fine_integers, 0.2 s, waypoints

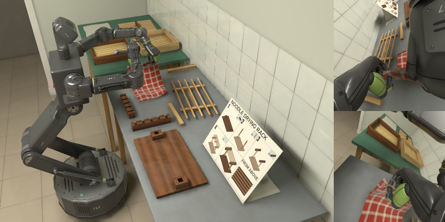R 425 148 139, 0 0 -100, 19 98 0, 0, tips 18 41 105, 19 55 107, 7 45 63, -10 43 56, -22 42 51. L 564 145 145, 1 0 -100, -46 89 -1, 0, tips 18 -39 106, 19 -54 108, 7 -45 63, -10 -43 56, -22 -42 51. Base. Camera 61 -1750 1166, 24 77 -59, 95 -32 -3
42453,14784,13856,-3074,-31253,42,0,1752,4077,10479,1872,5549,10703,665,4519,6253,-1000,4305,5589,-2185,4186,5072,56422,14464,14496,-7378,30432,-118,0,1774,-3915,10607,1882,-5431,10753,652,-4480,6289,-1008,-4345,5573,-2194,-4195,5065,0,0,0

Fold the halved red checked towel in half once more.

42517,11045,17827,-3046,-31214,124,20,1885,4546,10264,1994,4991,10403,665,4490,6319,-1015,4331,5578,-2148,4186,5065,56431,10767,18520,-7407,30438,-147,0,1877,-4697,10201,1990,-4737,10396,652,-4458,6266,-1023,-4372,5558,-2156,-4195,5060,-4,-3,0
